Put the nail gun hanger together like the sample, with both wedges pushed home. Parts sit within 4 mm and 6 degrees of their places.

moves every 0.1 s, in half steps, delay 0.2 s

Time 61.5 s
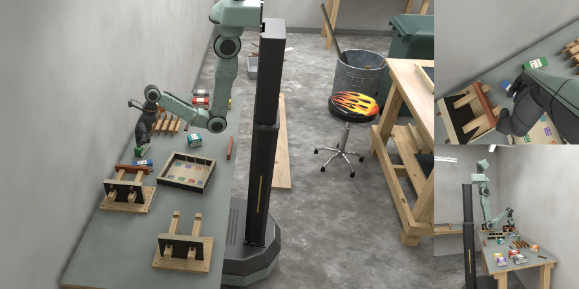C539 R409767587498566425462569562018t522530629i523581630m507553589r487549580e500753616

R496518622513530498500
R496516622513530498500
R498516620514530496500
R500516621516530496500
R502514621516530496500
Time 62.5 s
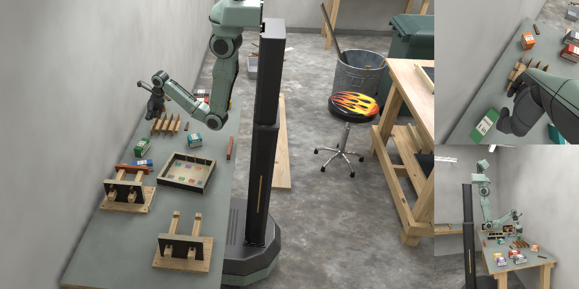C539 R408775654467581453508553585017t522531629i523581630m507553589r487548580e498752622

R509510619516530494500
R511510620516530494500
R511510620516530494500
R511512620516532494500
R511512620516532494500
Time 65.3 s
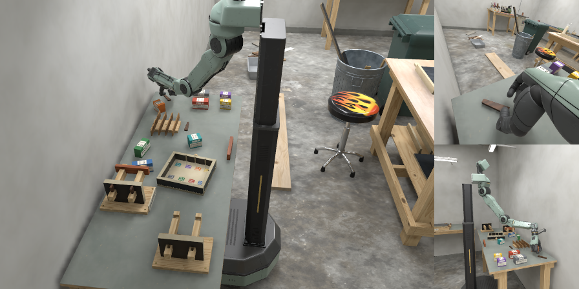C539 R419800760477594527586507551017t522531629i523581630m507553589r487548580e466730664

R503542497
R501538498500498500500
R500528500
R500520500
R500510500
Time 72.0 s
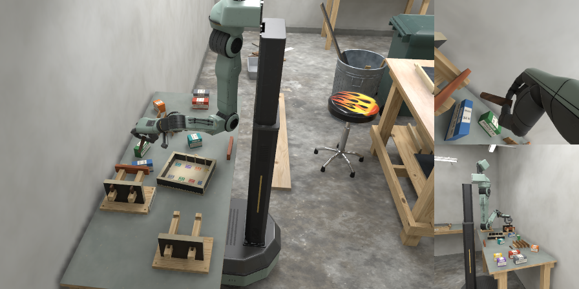C539 R414758577471586542406466503006t522538628i524572631m508554576r487552568e511753617

R514490373511458491500
R516492373513458491500
R519492370513458491500
R518492372513458491500
R520492373514458494500
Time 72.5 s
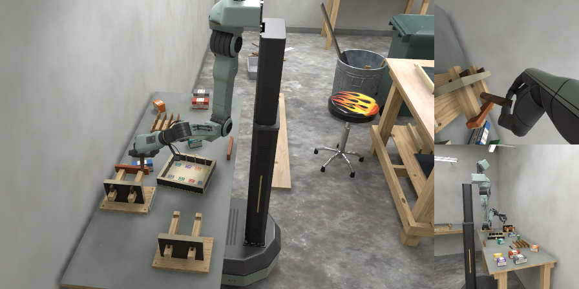C539 R418756546462583541409475466006t522538628i524572631m508554576r487552568e503752603

R521494371514460494500
R523494371514460494500
R522494373515460492500
R522494373515460492500
R524494374514458494500
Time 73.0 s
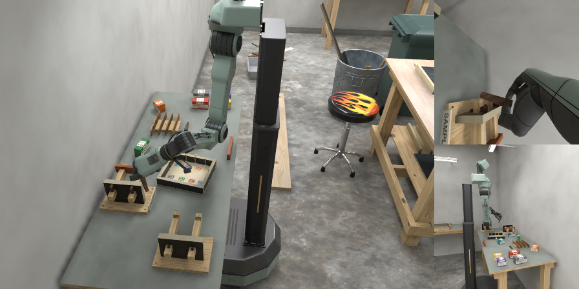C539 R424754508452579538430490429006t522538628i524572631m508554576r487552568e498747585

R526494374514458494500
R528496375516458494500
R528498375517456492500
R530502375519454493500
R530504382519452493500
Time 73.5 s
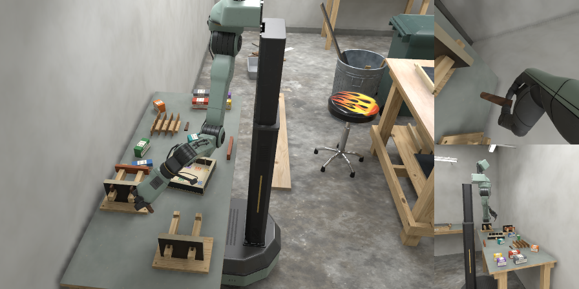C539 R430753477443576531458506409006t522538628i524572631m508554576r487552568e495737564

R530506390519452493500
R526510418516462494500
R521516448509472496500
R520526475503484497500
R517530490
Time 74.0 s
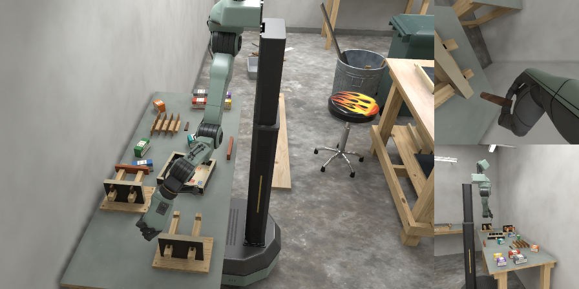C539 R438756451437574522494524403006t522538628i524572631m508554576r487552568e493725548

R511518497t500504499
R502506499t500502500i501496498
Rm500500502r500499502
Rm500499503
Rm500499504r500499503
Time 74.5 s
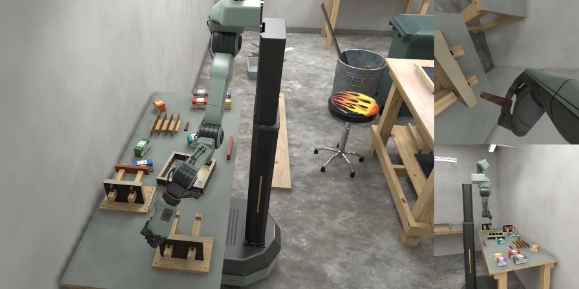C539 R440760450437575521496524403006t522537629i524572631m508554576r487552568e493725548

Rr500499502
hold
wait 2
R506510500503502503500
R513518499505506504500
R513522499
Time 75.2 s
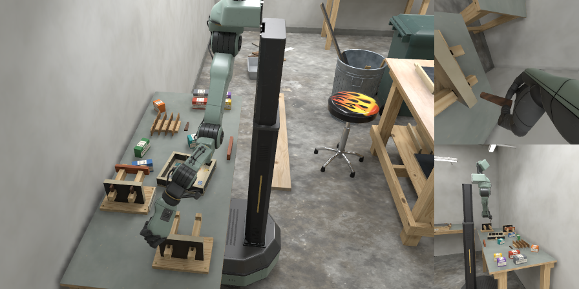C539 R440760450437575521496524403006t522537629i524572631m508553580r487550571e494725548

R513522499
R515526500
R515528500
R512526501
R510520501
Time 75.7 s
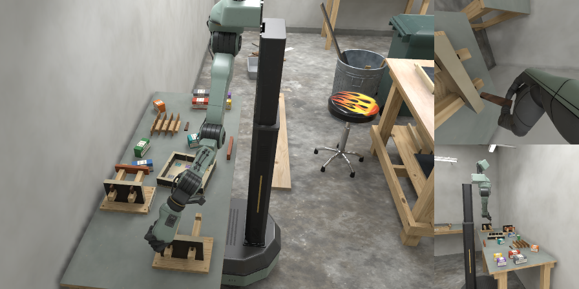C539 R444767450436573524493526404006t522537629i525572631m508553580r487550571e496726548

R508514500
R504508501
R498506501
R494504500
R496502501501500504500
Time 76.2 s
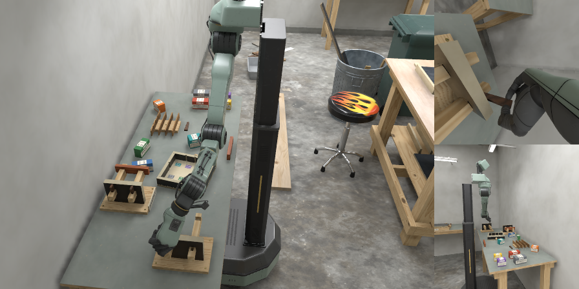C539 R445771450436573524493526404006t522537629i525572631m508553580r487550571e497726549

R500500500502500509500
R506500500501500517500
R513496498503500524500
R519496499504500528500
R521498498503500532500t501503499i500497499
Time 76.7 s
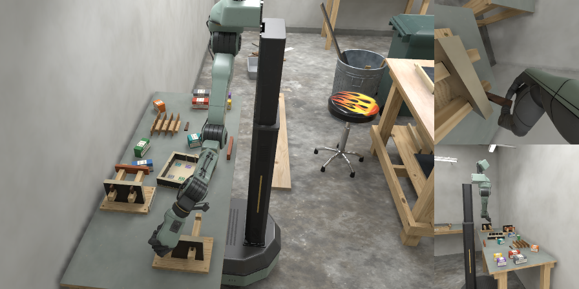C539 R446771450428565525490527404006t522537629i525572630m508553580r487550571e500727549

R519500499501500532500
R518500501499500531500t501504498i500496498
R519502506494500527500t501503499m500500499r500500499
R518506509486500525500
R515508513480498519500t501504499
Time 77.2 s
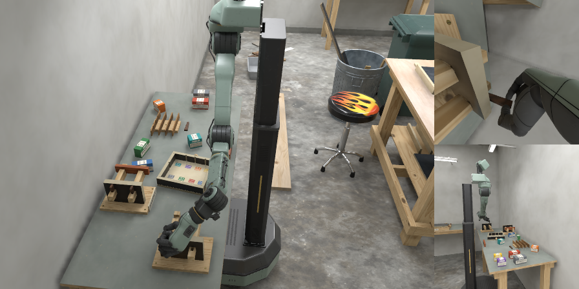C539 R450770450414544526483523404006t522537629i524572631m508553580r487550571e507728550

R510510515478498512500m500501499r500501499
R506512514477498506500t501505498i501495498m500501498r500501498
R503514511482498503500t501506498m500501498
R502508507491500504500t500504498i500496498
R501502502t500502499i500497498m500500501r500500501
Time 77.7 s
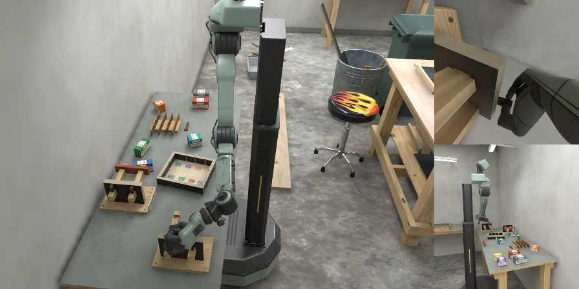C539 R453772453409537517483501402006t523538629i524572631m508554578r487551569e510735559

R500502500500500500500m500499502
Rm500499502r500499502
Ri500498499
Rt500501500i500499500m500500499r500500499
Rt500499500i500501500m500501499
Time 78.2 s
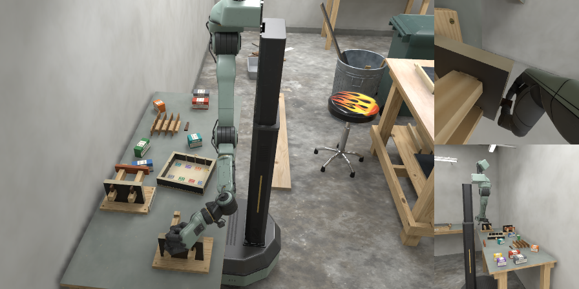C539 R453773453408536516482500402006t522537629i524572630m508553579r487550570e510736559

hold
Rt500499500i500501500
Rt500499500i500501500
Rt500497500i499503500
Rt500493501i499508500m500499503r500499503
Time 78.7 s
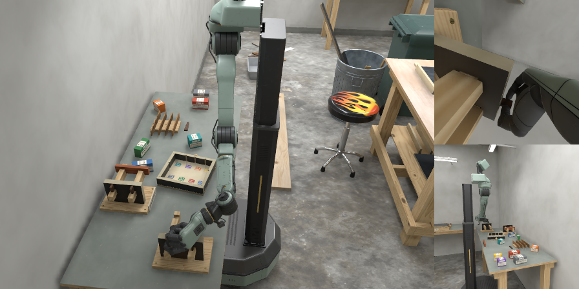C539 R453773453408536516482500402009t522536629i524573631m508554578r487551569e510736559

Rt500495500m500499506r500499506
Rt500499500m500499508r500498507
R500496500t500501499m500500507r500499506
R500484500m500500505r500499505
R499468502r500500503
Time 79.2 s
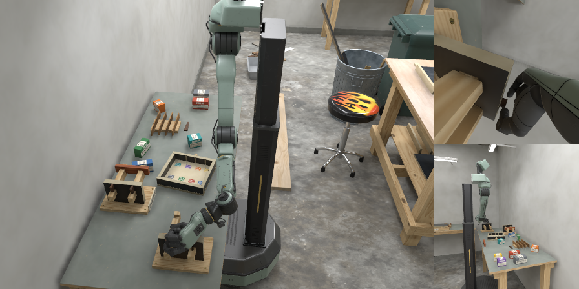C539 R453773453408536516482500402017t522531629i523581631m508552586r487549576e510736559

R499456502
R500450500
R500450500
R500456500
R500474500
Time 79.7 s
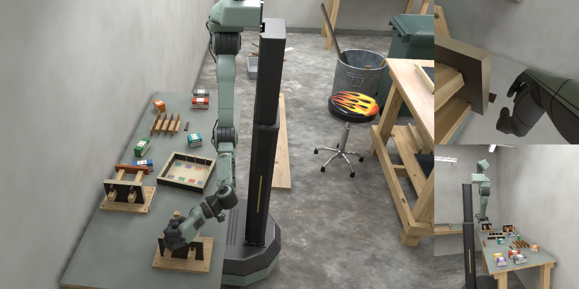C539 R453762453408537516483500402017t522531628i523581631m508553589r487548579e510736560

hold
hold
R500500500
B499500500
B494500500
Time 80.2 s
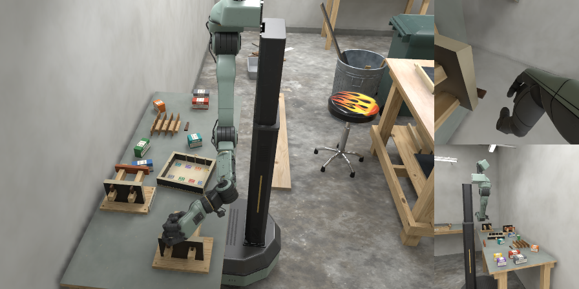C539 R453758453408537516482500402017t522531628i523581631m508553589r487548579e510736560

B485500500
B473500500
B463500500
B455500500
B449500500
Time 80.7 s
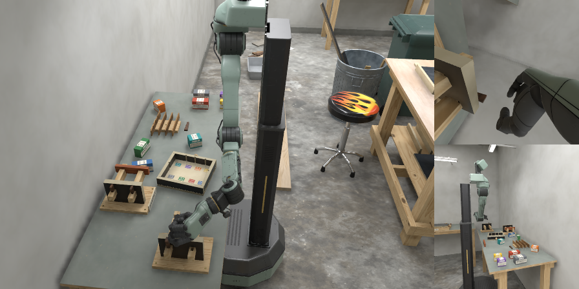C539 R463758452408537516482500402017t522531628i523581631m508553589r487548579e520736559

B445500500
B444500500
B444500500
B447500500
B452500499
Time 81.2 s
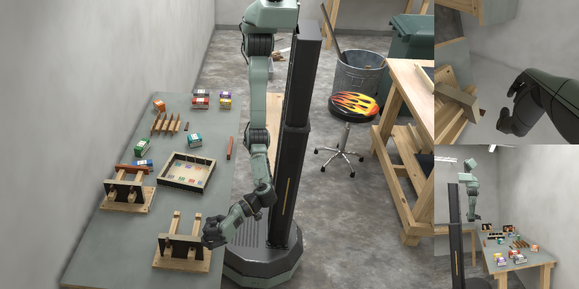C539 R493758449408536516482500402017t522531628i523581631m508553589r487548579e550736555

B459500499
B468500500
B478500500
B489500500
hold
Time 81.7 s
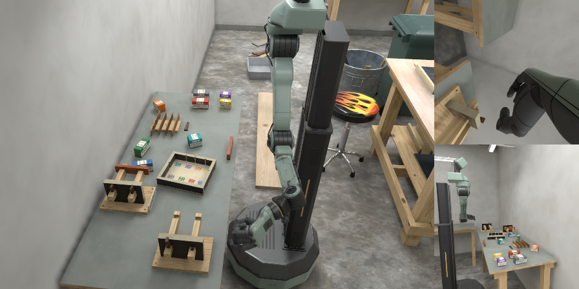C539 R514758446408536516482500402017t522531628i523581631m508553589r487548579e571736553

hold
hold
hold
hold
R484504518496508499500t500498500i500502500
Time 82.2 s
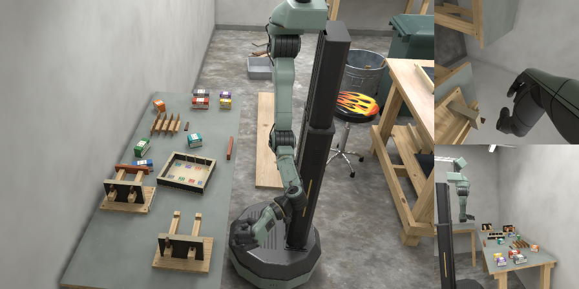C539 R514758446408537516482500402017t522531628i523581631m508553589r487548579e571736553

R461510541490518497500t500494500i499506500
R441514560485526496500t500491502i499508501
R433516574483532495500t496490507i498510506
R427518585481536494500t495490513i498507510
R424520588478538496500t498490515i498510516
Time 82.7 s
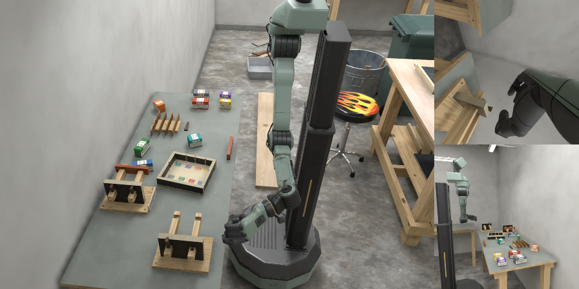C539 R503761459414542529464491407030t521522631i522590633m508553589r487548579e568739557

R422520590478538496500t500491512
R424520590480538496500t503492506i500510506
R425518593480538496500t503490503i500510502
R427518593478540498500t503492501
R429516596477540500500t502495500
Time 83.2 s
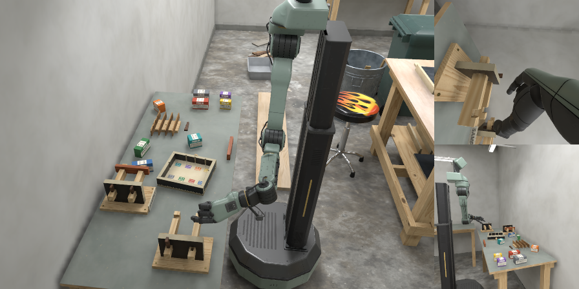C539 R480768487432555549431475432057t521504649i519609650m508553589r487548579e561743565

R430514598479540500500t498498500
R433516601479540500500
R437514603477540502500
R439512603477540502500
R442512606479542502500
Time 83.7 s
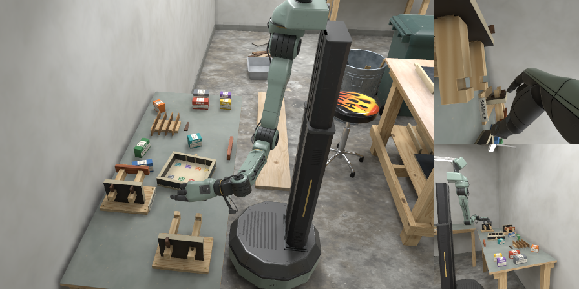C539 R464772512451566556413465466061t520501649i519611650m508553589r487548579e555745572

R447512612478542504500
R451508613476542505500
R455506614475542507500
R458506617477544508500
R464506619476544510500
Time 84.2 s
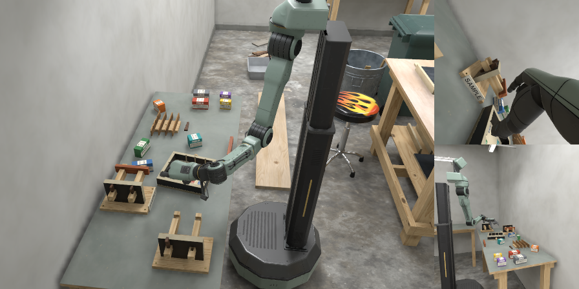C539 R450775543471579555409459511061t520501649i519611650m508553589r487548579e549746579

R469504620476544510500
R475502622476546512500
R480500621475546514500
R485500623477546514500
R491502624477546514500
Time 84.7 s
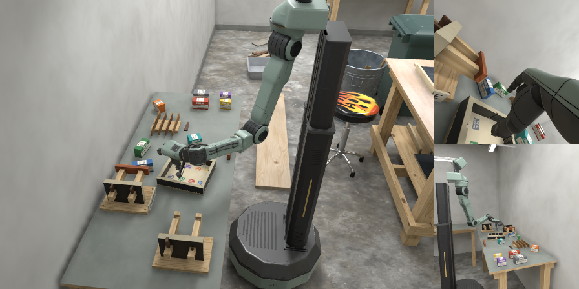C539 R443777576484589543429460557061t520501649i519611650m508553589r487548579e544747588

R497504626477546516500
R501504625477548516500
R506504624476548518500
R510506624478548519500
R515506621478548519500
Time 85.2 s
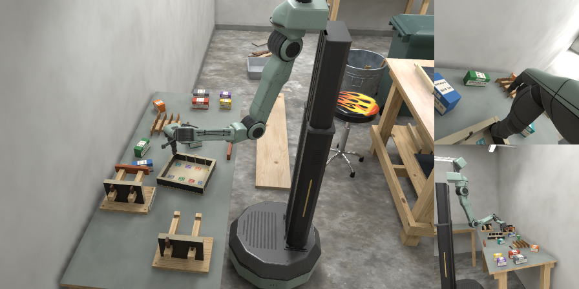C539 R442778610486595527468470590061t520501649i519611650m508553589r487548579e543748598

R519508620478548519500
R524508619480548519500
R527510616482550520500
R528510612482550520500
R531510609482550520500
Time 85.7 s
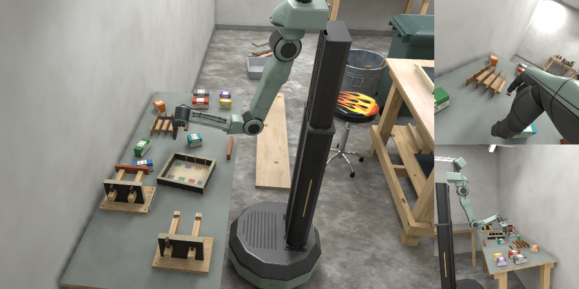C539 R447781642478597514517490598061t520501649i519610650m508553589r487548579e543749608

R532510605484550520500
R533512601484550520500
R533514593484550520500
R534516585486548519500
R531518573487546517500
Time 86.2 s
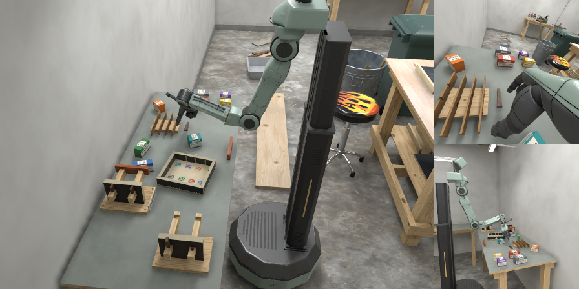C539 R455784671465593510560514579061t520501649i519610650m508553589r487548579e541748617

R525520557487540515500
R515530534493528510500
R506544514499516502500
R503548503
R500544500503502497500
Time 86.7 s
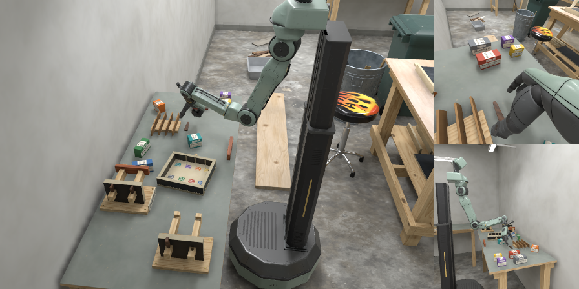C539 R461792684458590514579528554061t520501649i519610650m508553589r487548579e540747622

R501526498
hold
hold
R500500500
hold
R500500500
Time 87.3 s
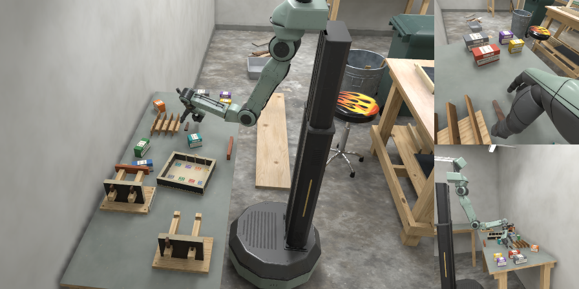C539 R461798684459590516580526554061t520501649i519610650m508553589r487548579e540747622

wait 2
R502504499503504490500
R505510497507506481500
R501520496511508478500
R498526493513510477500
R498524493512508481500
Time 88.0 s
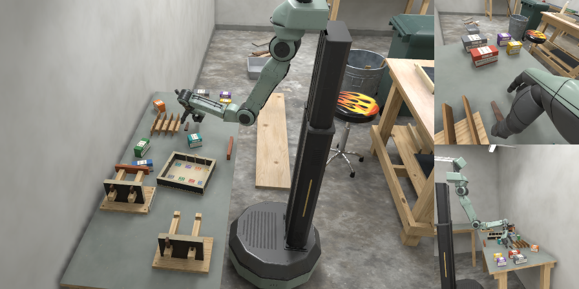C539 R462800684468593521584517552061t520501649i519610650m508553589r487548579e535746622

R499518496509506484500
R501512498505504491500
R502508499501502496500
R511504497
R521502498i500499500
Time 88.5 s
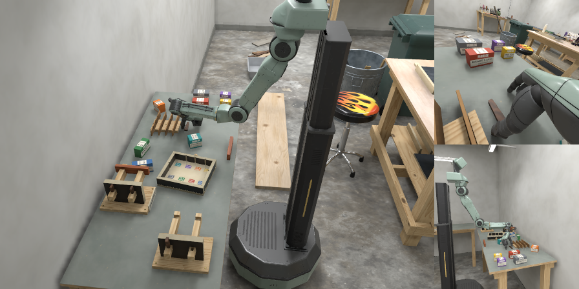C539 R462806683483594530588500548061t520501649i519610650m508553589r487548579e528742623

R529502500t499504500i500495500m500500499r500500499
R532502503t499506501i500494501m500500496r500500496
R532502505t499506500
R527502506t500503500i500501500m500500496r500500496
R518498503t500500499i500504500m500500497r500501497
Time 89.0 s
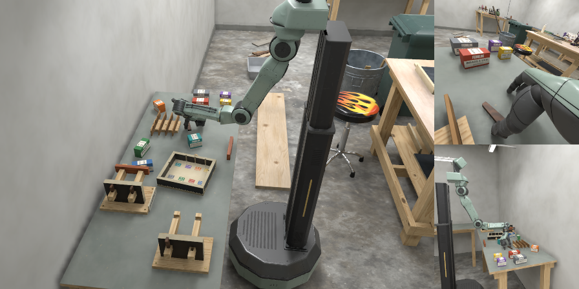C539 R469805684484594530588500548055t520504649i520604651m508553586r487549577e535746621

R508490502t500498500r500501499
R500476500t500496499i500504499m500500506r500500506
R496468499i500503499r500499506
R496478499
Rt500499500
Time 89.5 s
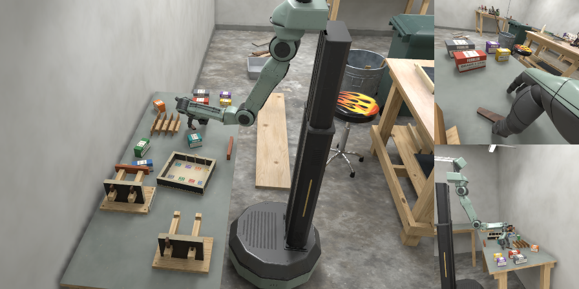C539 R471802684484594529588500548058t520503649i520609650m508552587r487549577e537746621

hold
hold
R497500497498498508500t500506500i500496500
R492498491494498515500t500509500i500492500
R491500487489496522500t500511495i500489495
R487500486486494527500t500511488i500489489
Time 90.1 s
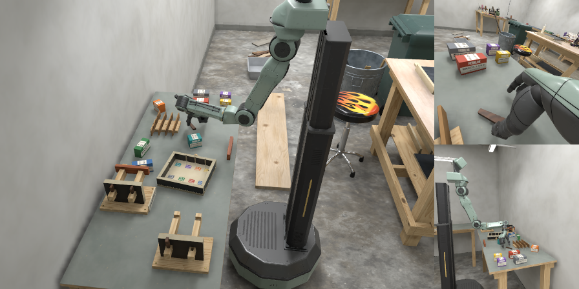C539 R470800683480594528587504548056t520505648i520608650m508553590r487548580e539747621

R485500485486494527500t501510485i501491485
R487500486488496526500t501507487i502492486
R491500489490498520500t502507492i502492492
R492500491492498514500t501508496i501491497
Rt501504498i501497499
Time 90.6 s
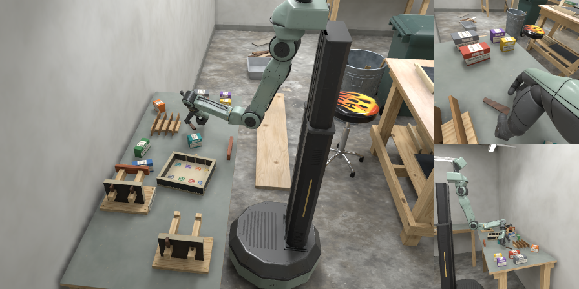C539 R466800679457589516581530550030t521521632i522589632m508553590r487548580e547750619

R498500499499498502500t500504499i500496500
R500500500t499499501i500499500
Rt500499499i501495499m500500498r500500499
Rt500500499i500499500m499500500r500500501
Rt501504499
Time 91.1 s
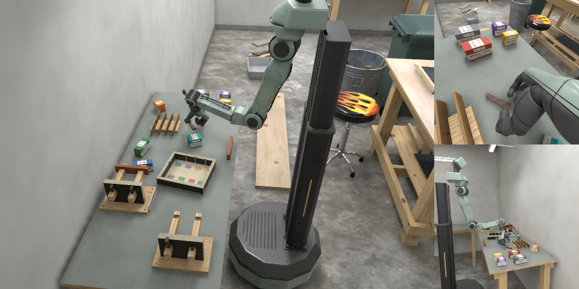C539 R465800678453587513579535550020t522527628i523580630m508553589r487548579e548750619

Rt500502500i500499500r500500499
Ri500501500r500500499
Ri500501500m501500500
Rt500502500i500501500r500500501
R501510498504504493500
R499524498507508483500
R497530497508510479500
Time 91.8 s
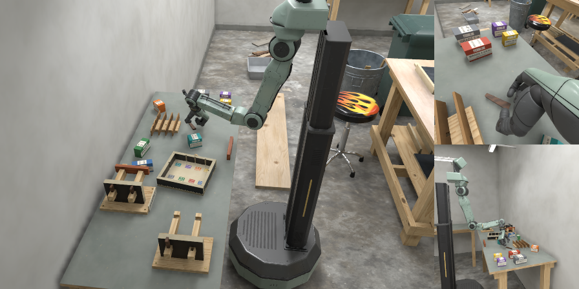C539 R465800678454588514580534550018t522530628i523582630m508553589r487548580e547750619

R496530499510508480500
R498526499509506484500
R501520498506506485500
R499514498503506488500
R498512499503504490500
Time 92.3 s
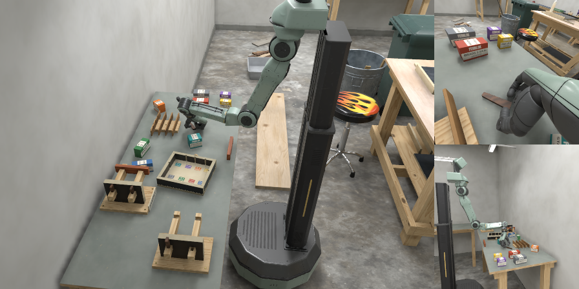C539 R465808678471592524588516545017t522531628i523582630m508553589r487548580e538747620

R500510500504502493500
R500510500504502493500
hold
hold
Rt500501500i499500501
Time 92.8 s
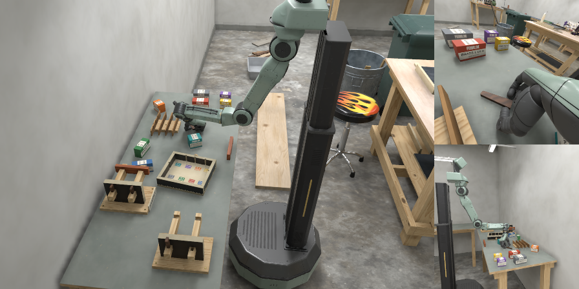C539 R466810678479594529590507543017t522531628i523581630m508553589r487548580e533745621

Rt500504500i500496501
Rt500505500
Ri500496501
Ri500496500
Rt500501500i500496500
Rt500502500i501496500
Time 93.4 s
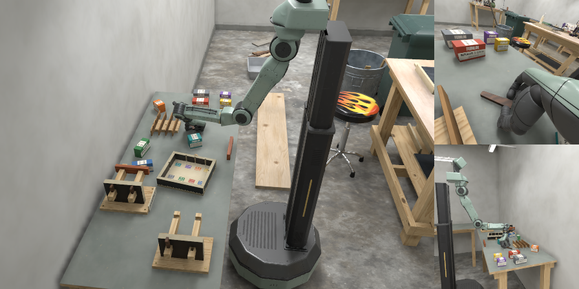C539 R466810678480594529590506543010t522536628i523577630m508553589r487548580e533745621

Rt500503500i500496501
Rt500501500i500499501
Rt500500499i500499500r500500499
Rt500502498i500498498m500500497r500500497
Rt501504498i501496498m500499496r500500496
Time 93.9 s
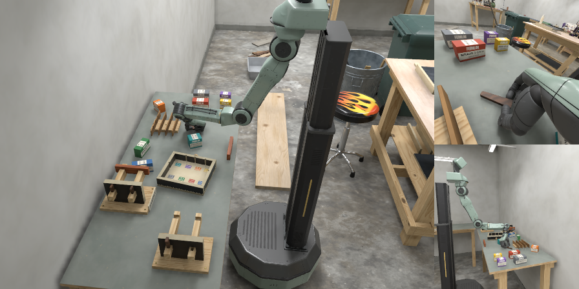C539 R466810678479594529590507543007t522537629i524573630m508553589r487548580e533745621

Rm500500496r500500496
Rt501505499i501495499m500500496r500500497
Rm500500496r500500497
Rm500500496r500500497
R500504500t500505498i501495498m500500496r500501497
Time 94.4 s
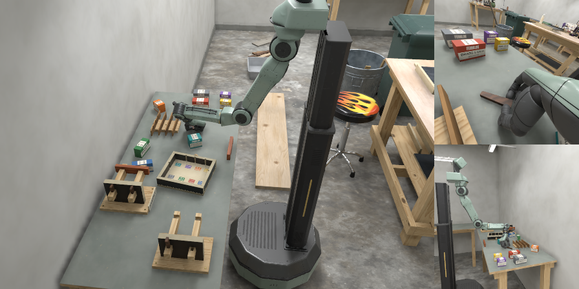C539 R466811678479594529590507543005t523538628i524573630m508552584r487548574e533745621

Rm500500496r500501497
R500500500497498503500
R500494500496498507500m500501497r500501497
R500488500495498509500t500504499i500495498
R500484500495496511500t500502500i500497499m500501499r500501498
